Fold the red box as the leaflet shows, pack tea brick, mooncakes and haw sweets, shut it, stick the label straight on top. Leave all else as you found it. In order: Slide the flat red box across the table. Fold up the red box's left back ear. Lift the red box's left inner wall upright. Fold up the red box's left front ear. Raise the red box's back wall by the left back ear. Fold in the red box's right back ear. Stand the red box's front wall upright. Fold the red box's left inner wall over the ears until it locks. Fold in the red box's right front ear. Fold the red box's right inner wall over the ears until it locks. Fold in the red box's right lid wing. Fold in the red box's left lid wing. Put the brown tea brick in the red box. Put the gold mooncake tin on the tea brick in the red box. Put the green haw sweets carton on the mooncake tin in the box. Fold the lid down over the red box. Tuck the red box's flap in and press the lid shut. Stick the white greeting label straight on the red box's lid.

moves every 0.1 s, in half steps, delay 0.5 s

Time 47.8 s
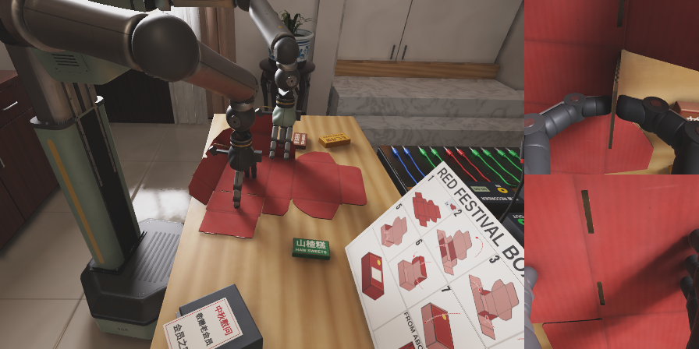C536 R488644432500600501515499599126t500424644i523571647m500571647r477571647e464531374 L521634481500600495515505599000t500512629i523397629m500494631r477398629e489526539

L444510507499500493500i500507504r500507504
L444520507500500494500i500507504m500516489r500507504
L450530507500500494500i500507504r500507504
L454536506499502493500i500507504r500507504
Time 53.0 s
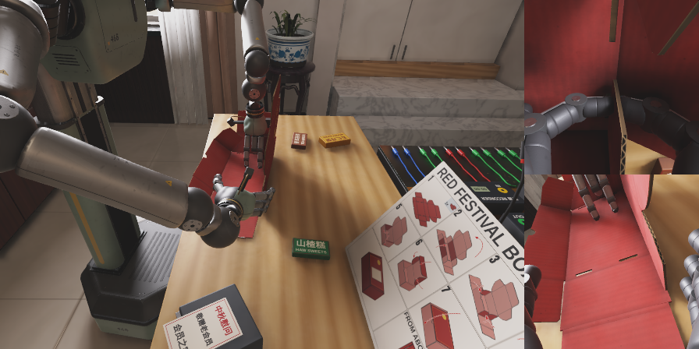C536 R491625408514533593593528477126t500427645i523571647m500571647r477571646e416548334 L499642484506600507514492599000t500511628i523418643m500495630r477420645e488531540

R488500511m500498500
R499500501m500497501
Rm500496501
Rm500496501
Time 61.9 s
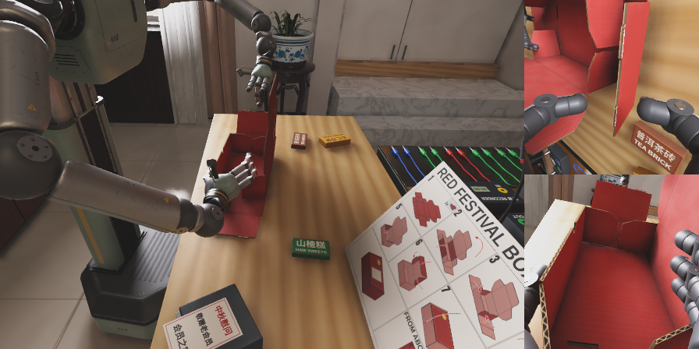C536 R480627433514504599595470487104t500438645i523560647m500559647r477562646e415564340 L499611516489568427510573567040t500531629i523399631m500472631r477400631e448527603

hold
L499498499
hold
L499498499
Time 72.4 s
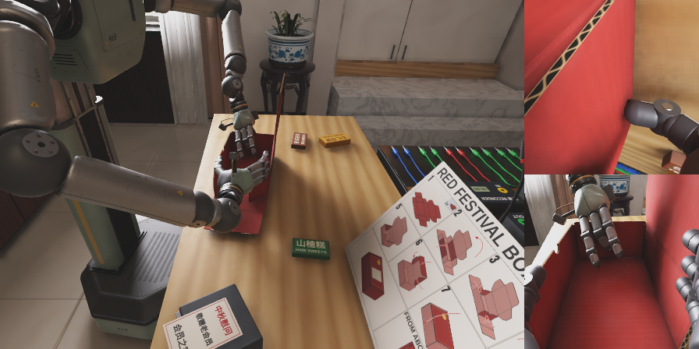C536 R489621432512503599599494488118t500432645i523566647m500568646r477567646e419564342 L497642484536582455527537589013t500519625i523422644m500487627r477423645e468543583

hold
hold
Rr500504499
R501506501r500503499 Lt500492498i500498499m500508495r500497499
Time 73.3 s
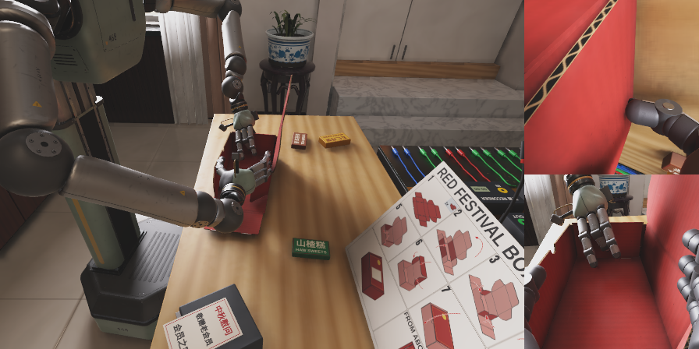C536 R490621432512503599599494488116t500432645i523566647m500566647r477568646e420564343 L497642484536582455527537589015t500520626i523422644m500486628r477423645e468543583

Rr500499500 L500516503t500481491
Rr500499500 L500516503i500503501m500521484
hold
hold
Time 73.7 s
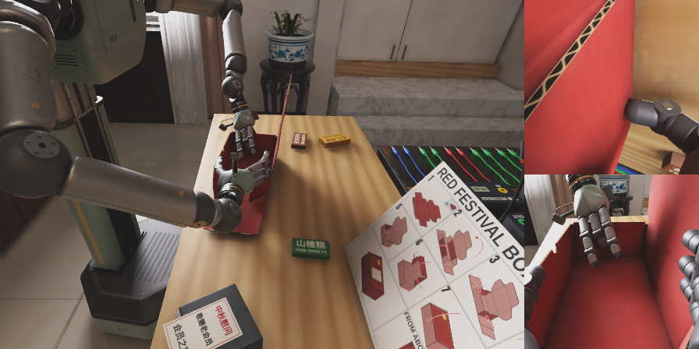C536 R490621432512503599599493488116t500432645i523566647m500566647r477570646e419564342 L497642485535583456527536589013t500519626i523419643m500488627r477420644e469543583

Rr500500501 L499522501
Rr500500501 L499526501
L499530501
Rr500499500 L499534501
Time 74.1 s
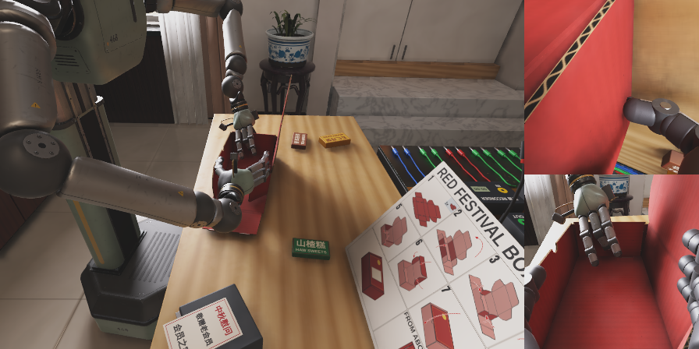C536 R489621432512503599599493488116t500432645i523566647m500566647r477567646e419564342 L497642485536582456528536589011t500518627i523421644m500489628r477422645e469542583

R499506501 L499538501
L499542501
hold
hold
hold
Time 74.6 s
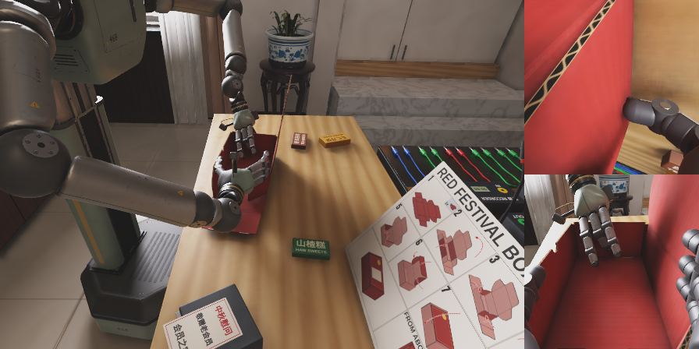C536 R489621432513503599599493488116t500432645i523566647m500566647r477567647e419564342 L497642485536582456527536589011t500518627i523421644m500489628r477422645e469543583

hold
L498528504
L498514504
L497502503
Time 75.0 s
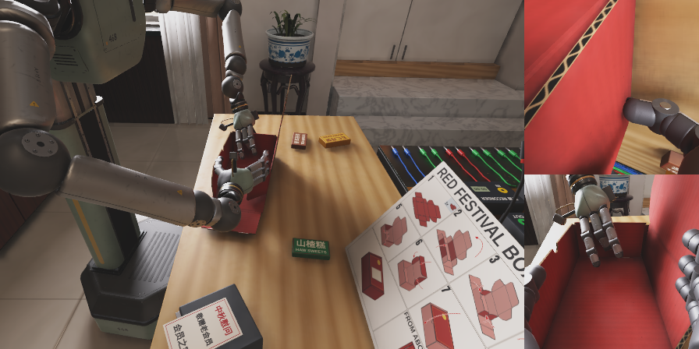C536 R489621432513503599599493488116t500432645i523566647m500566647r477566647e419564342 L497642485536582456527537589011t500518627i523421644m500489628r477422645e469543583

L499494501
Rr500502499 L497492500t500482489m500518487
Rr500503499
Rr500503499
Rr500504499
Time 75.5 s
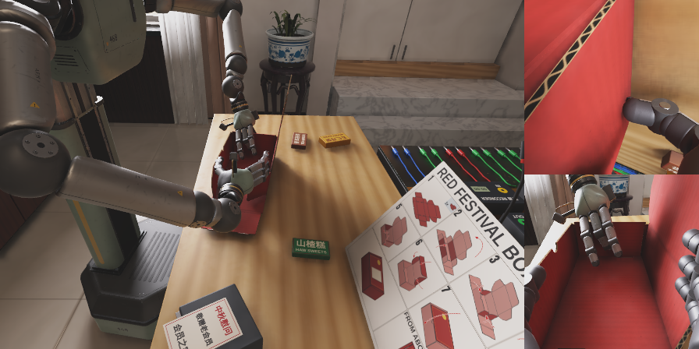C536 R489621432513503599599493488116t500432645i523566647m500566647r477565647e418564342 L497642485535583456528535589010t500518627i523421644m500489628r477422645e469542583

hold
Rr500504498
Rr500504498
Rr500505498
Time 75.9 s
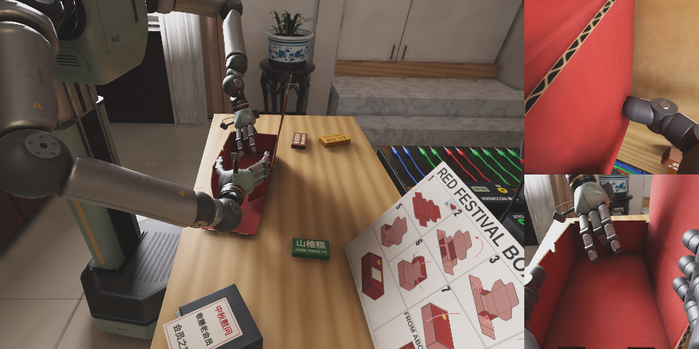C536 R490621432513503599599494488116t500432645i523566647m500566647r477564647e418564341 L498641486536582455529536589007t500518629i523421644m500492628r477422645e467542585

L496500496
L496510496t500481486m500517484
Rr500505499 L496522496
Rr500505499 L495530497e497518497
Rr500505499 L495536497t500482488m500518484
L495538497
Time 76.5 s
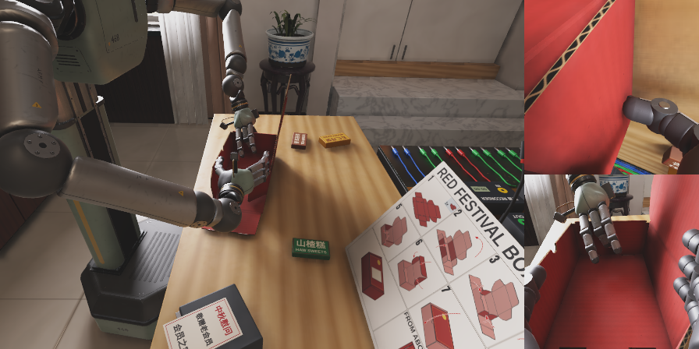C536 R489621432513503599599494488116t500432645i523566647m500566647r477565646e418564342 L498641486536581454530537588008t500518629i523421644m500492629r477422645e467542585

hold
Rr500503499
Rr500502499
hold
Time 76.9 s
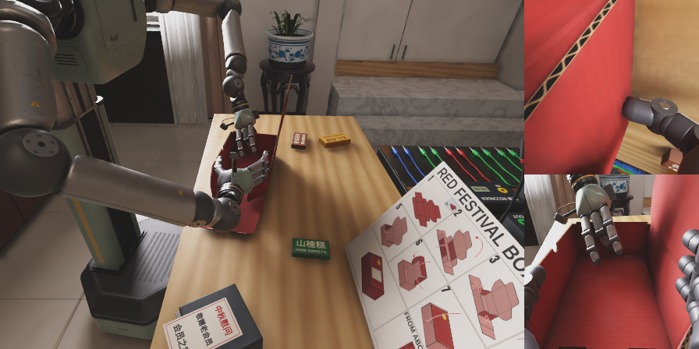C536 R489621432513503599599494488116t500432645i523566647m500566647r477567646e418564342 L498641486536581454529537588007t500517628i523421644m500492628r477422645e468542584

hold
Lt500485492i500502501m500514489r500501500
Lt500488494m500510492
L492538497t500490495m500507494
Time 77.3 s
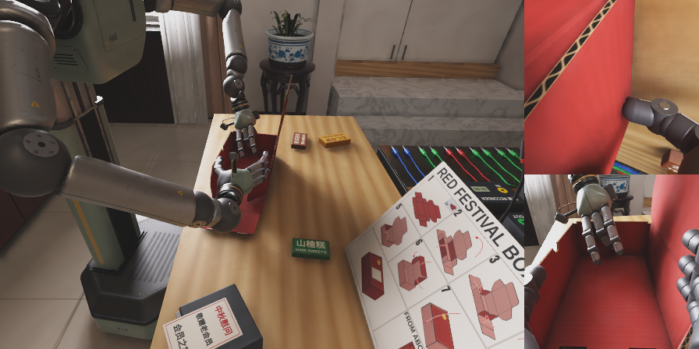C536 R489621432512503599599494488116t500432645i523566647m500566647r477567646e419564342 L498642486535582455529536589007t500517627i523421644m500492628r477422645e468542583

Rr500502500 Lt500491496m500506495
L493538498t500492497m500504496
Lm500503497
Rr500502499 Lt500493498
Lm500502498
hold
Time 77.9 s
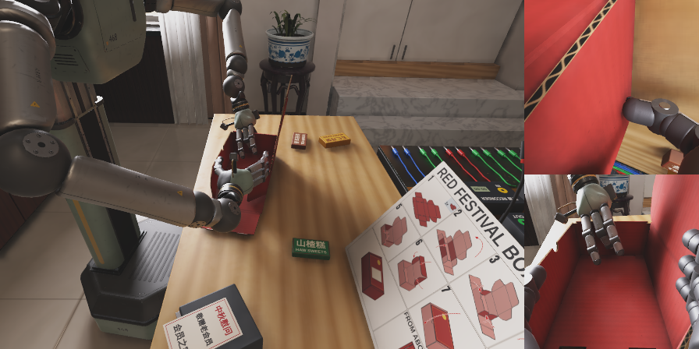C536 R489621432513503599599494488116t500432645i523566647m500566647r477567646e419564342 L498642485535582455529537589008t500518627i523421644m500492628r477423645e468542583

hold
R497504503r500502499 L493538498m500503498
R496506504 L493540498
R494506505500498503500
R494506505 L494542500
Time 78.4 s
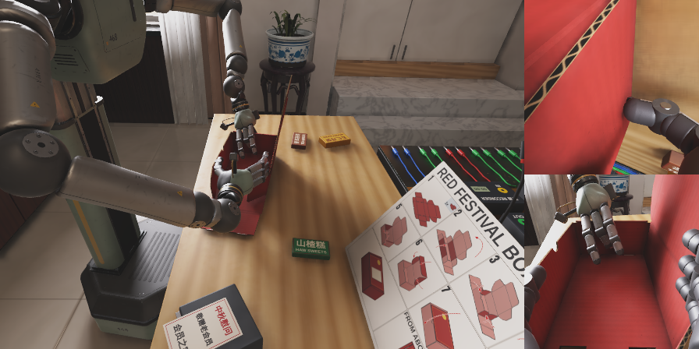C536 R489621432513504599599494488116t500432645i523566647m500566647r477566647e419564342 L498642485535582455528537588009t500518627i523421644m500491627r477423645e468542584

Rr500499500 L494544500
Rr500498501
hold
Rr500497501
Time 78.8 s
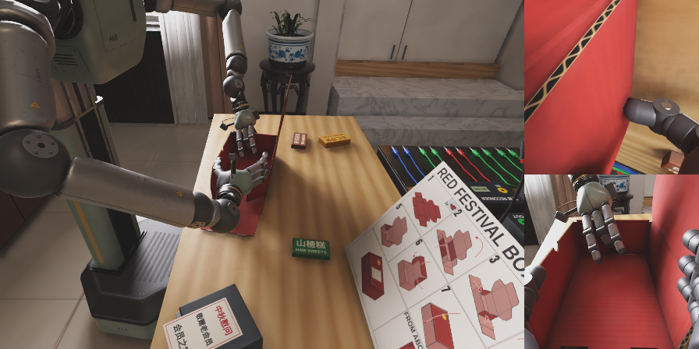C536 R488622432512504599599494488116t500432645i523566647m500566647r477568646e418564342 L498642485535582455528537589010t500519627i523421644m500491627r477423645e468542583

Rr500497501
Rr500497501
Rr500497501 Lt500490497i500500501m500506496r500498500
Rr500497501 Lt500486494i500499500m500513491r500497499
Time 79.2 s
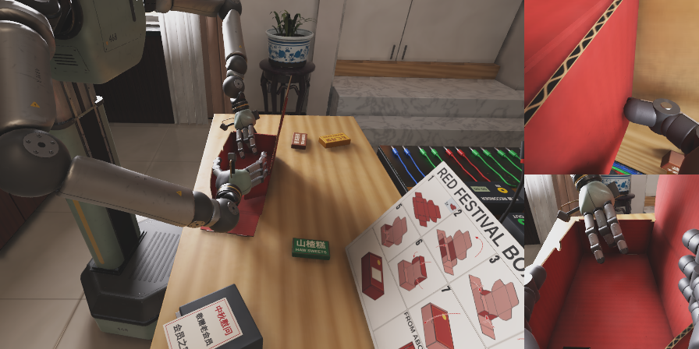C536 R488622433512504599599494488116t500432645i523566647m500566647r477569646e419564342 L498642485535582454528537589010t500519627i523421644m500491627r477423645e468542583

L494546500t500484493i500501501m500515490r500499500
Lm500514490
hold
Li500503501r500501500
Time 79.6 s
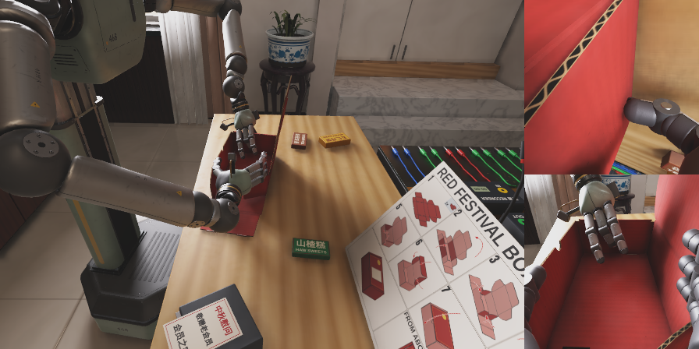C536 R488622433512504599599494488116t500432645i523566647m500566647r477567646e419564342 L498642485535582454528537588010t500519627i523421644m500491627r477423645e468542583

hold
hold
R494506502 L493548501t500486494i500502501m500511492
R487506503 L493548504t500488496m500508494
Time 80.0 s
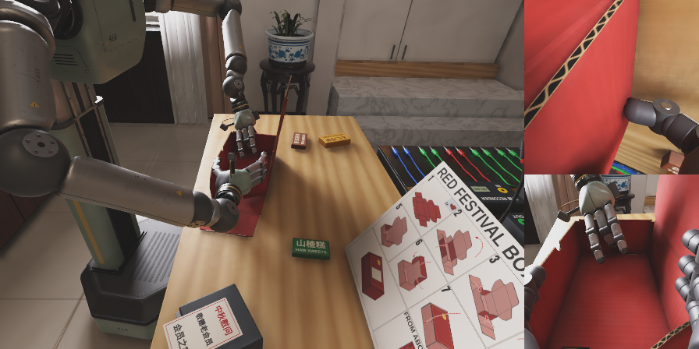C536 R488622433512504599599494488116t500432645i523566647m500566647r477566647e419564342 L498642485535582454527537589008t500518627i523419644m500492627r477421645e468543583

Lt500489496m500507495
R496506501501500504500 L493548507t500490497m500506496
L491550508t500491497m500505496
Lt500491498m500504497
L490550509t500492498
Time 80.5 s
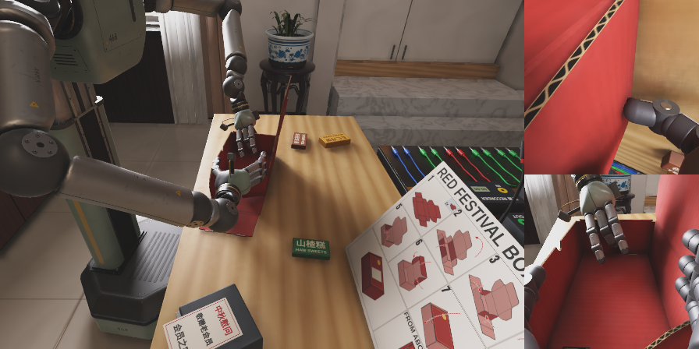C536 R487622433512504599599493488116t500432645i523566647m500566647r477566647e418564342 L498642485535582454528538588008t500518627i523421644m500492627r477422645e468543583

Lm500504497
hold
Lm500504497
L491548508t500494499i500501501m500503498
L491542508499508496500t500498499m500501499
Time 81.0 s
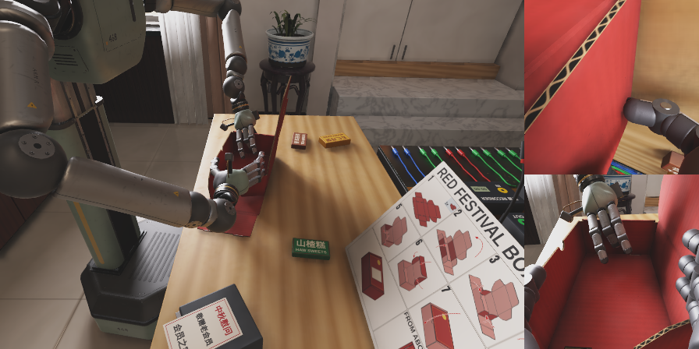C536 R486622433512504599599493488116t500432645i523566647m500566647r477567646e417564341 L498642485535581454528538588009t500518627i523421644m500491627r477422645e468543584

Rr500497501 L494532508500508497500t500501500i500501500m500499500
L495522507500510497500i500501500
L500512506499508496500
R497506503 L501502504499506496500
L503494503500504497500m500499500
Rr500499500 L503490503506502500500
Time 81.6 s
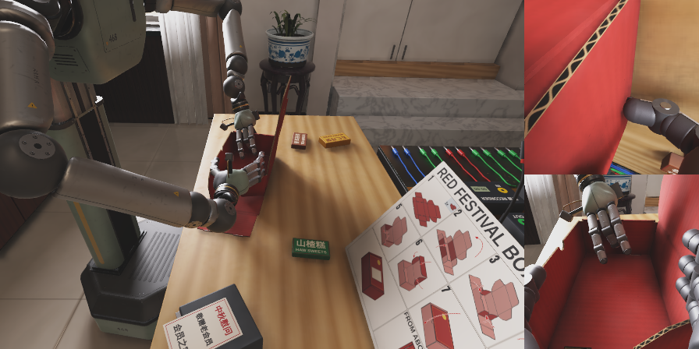C536 R486622433512504599599493488116t500432645i523566647m500566647r477566647e417564341 L497642485533583455528537589010t500518627i523420644m500490628r477422645e468542583

L500488500514498504500
L499490499522496510500t500501500m500499499e541474447
L497494500528494513500e549470432
Rr500501500 L499496501530492513500t500502501i500490495m500495501r500489494
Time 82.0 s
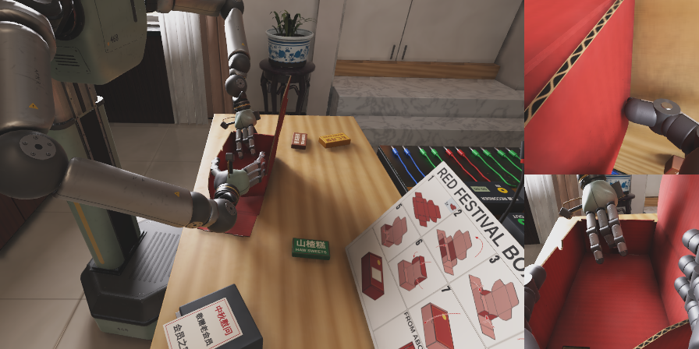C536 R486622433512504599599493488116t500432645i523566647m500566647r477565647e417564341 L497642485530585457530535589012t500519627i523421644m500489628r477422645e470541582

L499498501530490513500t500500501i500487493m500496502r500483491
L499500501532492515500t500500502i500483490m500496503
L499504501532494515500t500497502i500484489m500499502r500484489
L496506501533496513500t500497500m500501500
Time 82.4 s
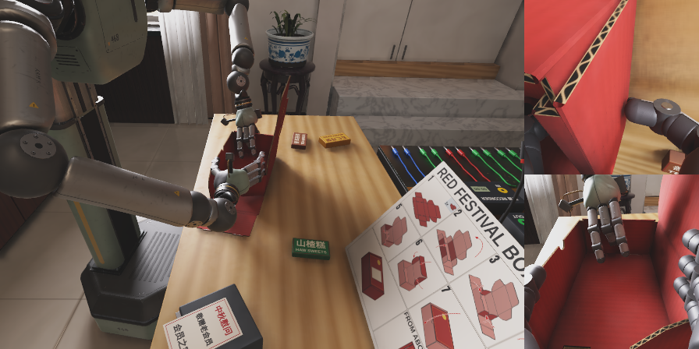C536 R486622433512504599599493488116t500432645i523566647m500566647r477565647e417564341 L497640486526591468527525593013t500519627i523421644m500488628r477422645e474537576

Rr500501500 L496506501532496512500t500495499i500498498m500506498r500497497
L499504501519496507500t500499500i500498498m500501500r500497497
L499502501t500497499i500501500m500503499r500499499
Lt500501501i500497498m500498501r500497498
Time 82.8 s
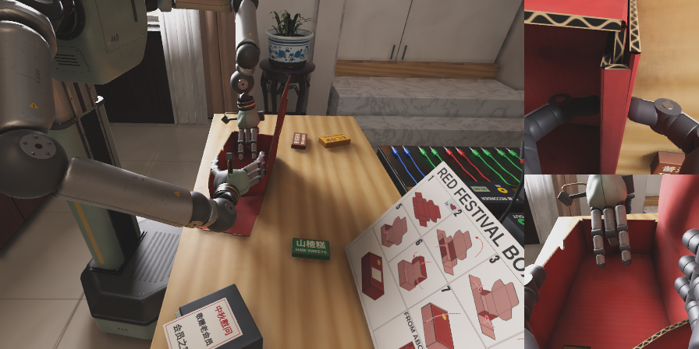C536 R486622433512504599599493488116t500432645i523566647m500566647r477566647e417564341 L497640486517598491519506598018t500520628i523406636m500484630r477406636e484533559

Lm500498501
Lr500496497
hold
hold
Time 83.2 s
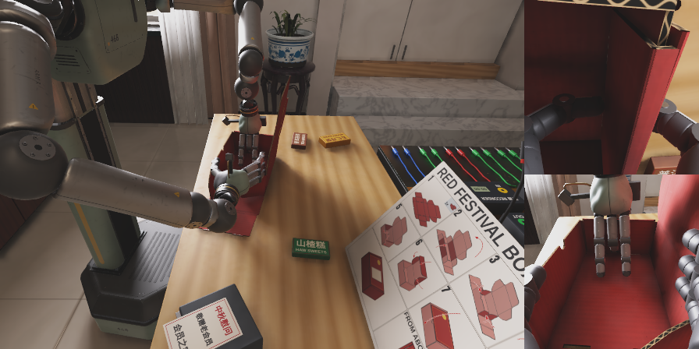C536 R486622433512504599599493488116t500432645i523566647m500566647r477566647e417564341 L496641487510599509517489598012t500517628i523399631m500487629r477402633e488532543

L500502503
hold
Lr500498498
hold
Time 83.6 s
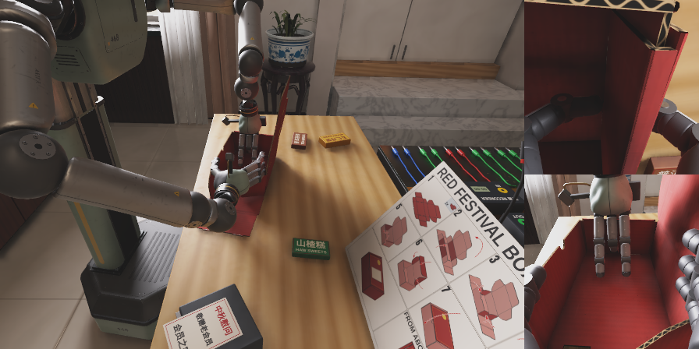C536 R486622433512504599599493488116t500432645i523566647m500566647r477567647e417564341 L496641487510599509517489598014t500517629i523397629m500485630r477398630e488533543

Rr500499499
Lt500496500m500503500
L499504501503500500500t500495500m500504500r500498498
Rr500501500 L499508501504500502500t500495500m500505500
L499510501504500502500t500501500m500505500
L499510501506500500500m500502500
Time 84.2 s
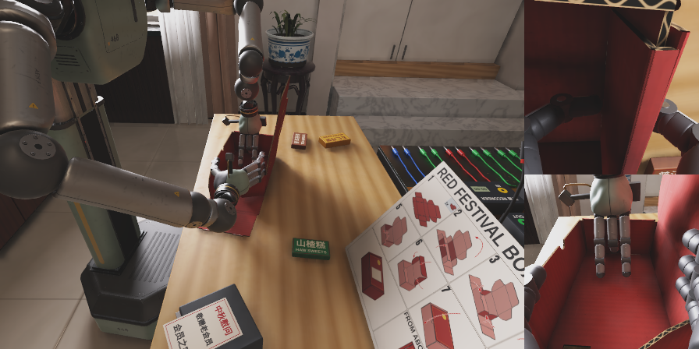C536 R486622433512504599599493488116t500432645i523566647m500566647r477567647e417564341 L496642487510599509517489598014t500517629i523397629m500485630r477399631e488533543

L499516501t500496498i500502502m500506497r500499499
L499518501503500500500t500491495i500506505m500511493r500502502
L497518503t500487492m500516489r500506505
L497518503t500489493m500516489r500508506
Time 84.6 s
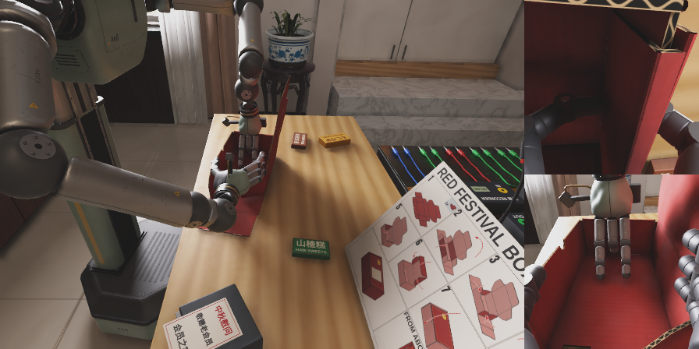C536 R486622433512504599599493488116t500432645i523566647m500566647r477565646e417564341 L496643487510599511517488598008t500514629i523397629m500488630r477399631e488533541

L497518503t500488494m500517490r500508506
L498518504i500506505r500507505
Rr500500501
hold
